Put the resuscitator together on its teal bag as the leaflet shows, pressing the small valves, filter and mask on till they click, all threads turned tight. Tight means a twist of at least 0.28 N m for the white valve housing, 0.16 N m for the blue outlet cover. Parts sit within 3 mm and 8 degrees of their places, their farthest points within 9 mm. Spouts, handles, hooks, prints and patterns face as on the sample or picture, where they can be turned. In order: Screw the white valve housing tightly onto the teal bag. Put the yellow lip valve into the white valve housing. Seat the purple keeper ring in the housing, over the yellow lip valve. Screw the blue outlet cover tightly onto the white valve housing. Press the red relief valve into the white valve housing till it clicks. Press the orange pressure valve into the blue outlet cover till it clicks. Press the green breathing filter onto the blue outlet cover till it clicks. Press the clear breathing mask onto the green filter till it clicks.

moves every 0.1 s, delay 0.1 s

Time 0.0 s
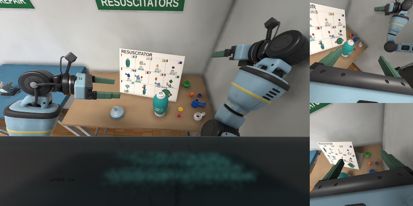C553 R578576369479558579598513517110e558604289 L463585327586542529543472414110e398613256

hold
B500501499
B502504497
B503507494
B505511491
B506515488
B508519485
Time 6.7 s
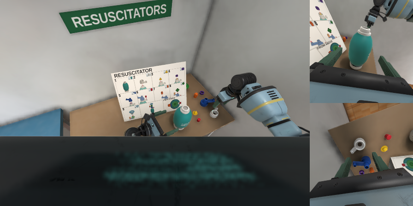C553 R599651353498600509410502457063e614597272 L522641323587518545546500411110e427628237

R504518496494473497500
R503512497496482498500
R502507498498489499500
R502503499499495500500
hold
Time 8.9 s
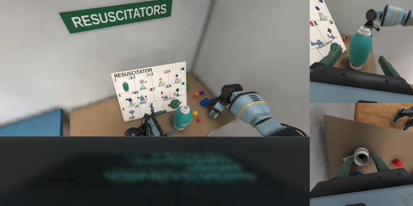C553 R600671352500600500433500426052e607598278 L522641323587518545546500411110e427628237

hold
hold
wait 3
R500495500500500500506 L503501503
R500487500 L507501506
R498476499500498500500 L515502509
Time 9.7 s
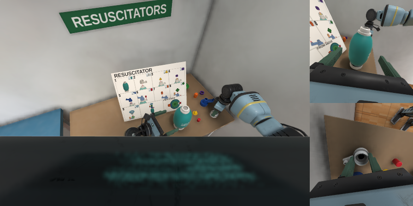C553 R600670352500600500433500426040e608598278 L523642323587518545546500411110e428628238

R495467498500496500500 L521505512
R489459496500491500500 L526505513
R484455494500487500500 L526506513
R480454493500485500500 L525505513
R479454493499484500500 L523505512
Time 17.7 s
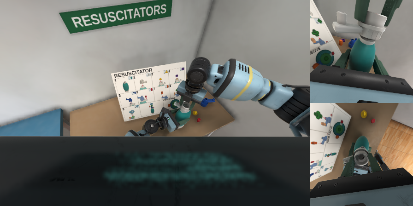C553 R539623333500600500578500437040e607572297 L542645335587517545546500411063e446625251

hold
R499503500500502500500
hold
hold
R500503500500481500500
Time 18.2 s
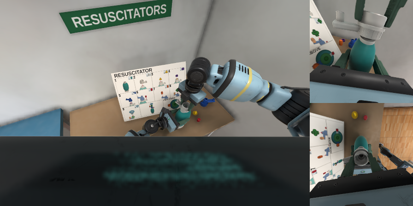C553 R539623333500600500560500420040e607573296 L542645335587517546546500411063e446625251

R500503500500461500500
R500503500500453500500
R500503500500456500500
R500503500500473500500
R500503500500493500500
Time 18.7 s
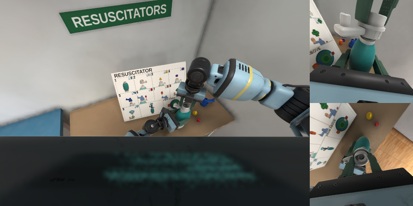C553 R539623333500600501595500469040e607571297 L542645335587517546546500411063e446626251

R500503500500517500500e500500500
R499503500500536500500
R499503500500545500500
R500503500500544500500
R500503500500528500500
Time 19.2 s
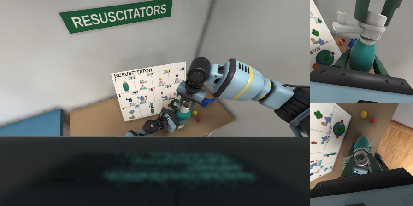C553 R539623333500600500578500438040e607571297 L542645335587517545546500411063e446625251

hold
R499503500500502500500
hold
hold
R500503500500508500500
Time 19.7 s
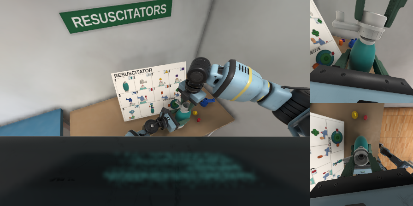C553 R539623333500600500560500420040e607573296 L542645335587517546546500411063e446625251

R500502500500518500500
R499502500500532500500
R499502500501543499500
R499502500501549499500
R500502500501551500500
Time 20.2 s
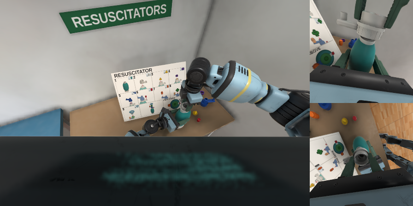C553 R539623333500600501511500401040e606575296 L542645334587517546546500411063e446626250

R500502500501551500500
R500502500500550500500
R500501500500550500500e497507498
R500501500500551500500
R499501500500550499500e498503499
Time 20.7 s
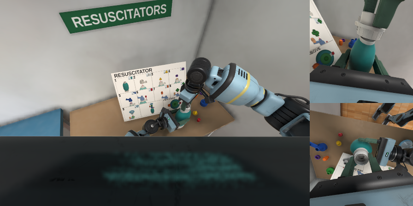C553 R539623333499600500426500433040e605580294 L542645334587517546546500411063e446626250

R499501499500550499500e499499501
R500501499500550500500
R500501500500550500500e501499500
R500501500500550500500
R500501500500550500500e498504499
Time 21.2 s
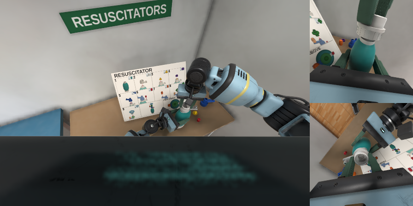C553 R539623334500600501402499521040e604581294 L542645335587517546546500411063e446626251

R500501499500550499500e500498501
R500501499500550500500
R500501500500550500500e498505499
R499500500500550500500
R499500500500550500500
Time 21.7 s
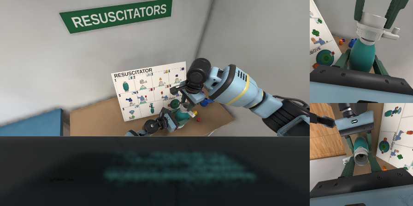C553 R539623333500600501460499592040e604582293 L542645334587517546546500411063e446625250

R499500500500546500514
R499500500499529500500
L501501500500500501500
hold
R500500500500496500500
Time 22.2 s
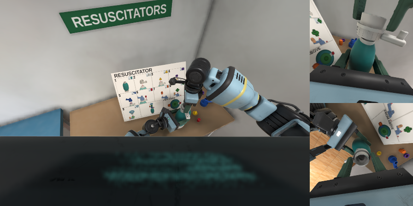C553 R538623333500600500513500599054e602586292 L542645334587518546546500411063e446626250

R500500500500478500500
R501500500500459500500e506488503
R501500500500451500500
R500500500499449500500
R500501500499449500500
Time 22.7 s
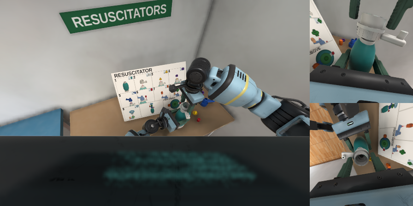C553 R539623333500600501454499589054e603583293 L542645335587518546546500411063e446625251

R500500501500449501500
R501501500499449500500e505488504
R500500499499449500500
R500500500500449500500
R500500500500449500500
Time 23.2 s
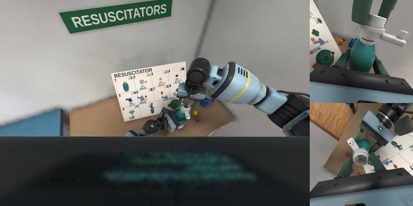C553 R538623333500600500401500513054e605577295 L542645334587518546546500411063e446626250

R500500500499449500500
R500501500499449500500
R501500500499449500500e503489502
R501500500500449500500
R500500501500449500500
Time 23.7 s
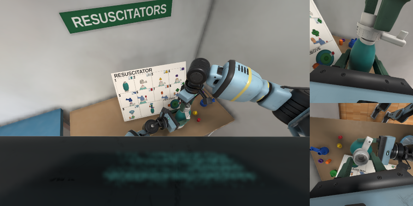C553 R539623333500600501433501426054e607573296 L542645335587518546546500411063e446626251

R499501499499448500500
R499500500499449500500
R500500500500449500500
R501500500499449500500e502491502
R500500500499449501500
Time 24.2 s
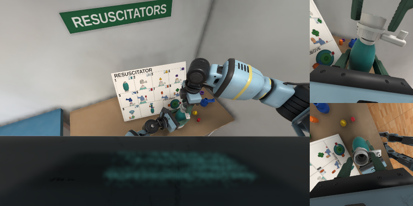C553 R539624333500600501523501403054e607569297 L542645335587518546546500411063e446625251

R500500500500449501500
R500500500500449500500
R500500500500449500500
R500500500499449500500e501491502
R501500500499448500500
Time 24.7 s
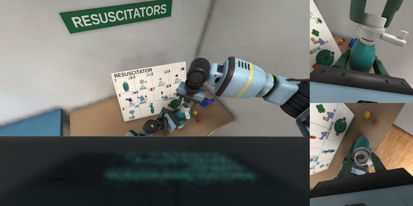C553 R539624333500600500596500472054e608564298 L542645335587518546546500411063e446625251

R500500501500452500500 L500501500
R500501500500470500500
hold
hold
R500500500500500500481
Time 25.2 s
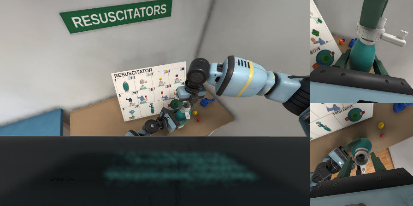C553 R539624333500600501598500519054e608563299 L542645335587518546546500411063e446625251

hold
hold
hold
R500500500500502500500
R500501500500508500500
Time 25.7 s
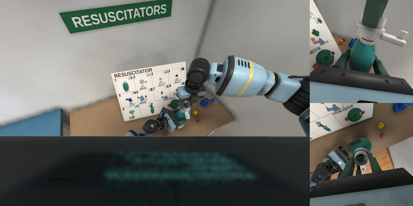C553 R539624333500600501598499518040e608563299 L542645335587518546546500411063e446625251

R499502500500517500500
R499502500500532500500
R499502500500545500500
R500502500501550500500e500505499
R500502500501552500500
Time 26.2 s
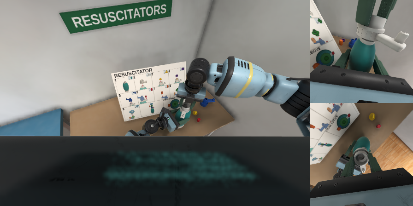C553 R539624333500600500590500455040e608565298 L542645335587518546546500411063e446626251

R500502500501552500500
R500502500501552500500
R500502500501552499500
R500501500501552499500
R500501500501552500500e499505499
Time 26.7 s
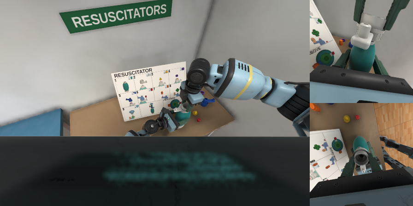C553 R539624333500600500513500401040e607569297 L542645334587517546546500411063e446626250

R500501500501552500500
R500501500500551499500
R500501500500551499500
R500501500501552499500
R500501500501552499500
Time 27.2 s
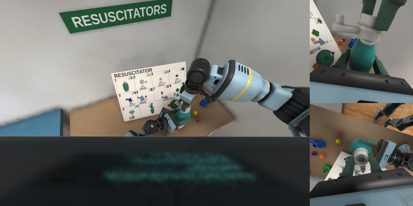C553 R539624333499600500425500434040e607573296 L542645334587517546546500411063e446626250

R500501500500551499500e498506499
R500501500500551499500
R500501500500551499500
R500500500500552499500
R500500500500552499500
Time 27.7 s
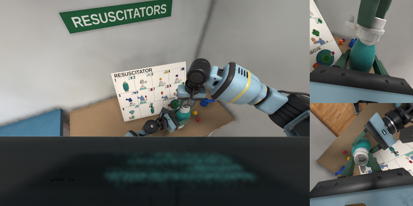C553 R538624333499600501401499514040e606577295 L542645334587517546546500411063e446626250

R500500499500551499500
R500500499500551499500e496507498
R500500500500551499500
R500500500499552499500
R500500500499549500500
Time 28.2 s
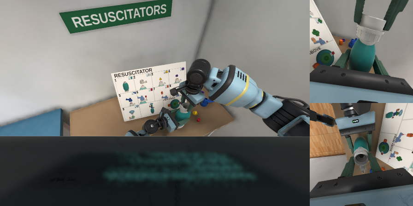C553 R539624333500600501456499590040e604582293 L542645334587517545546499411063e446626250

R500500499499530500500
R499500501500513500500
hold
hold
R499500500500502500514
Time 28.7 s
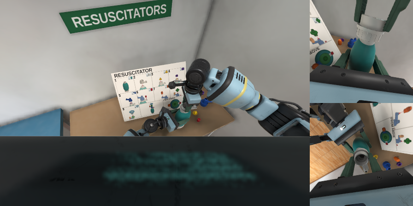C553 R539624333500600500490500599040e602585292 L542645334588518543544499410063e445625251

R498498500
R498494500500501501500
R499488501
R502481501e505484506
R505477503501502501500e510477507
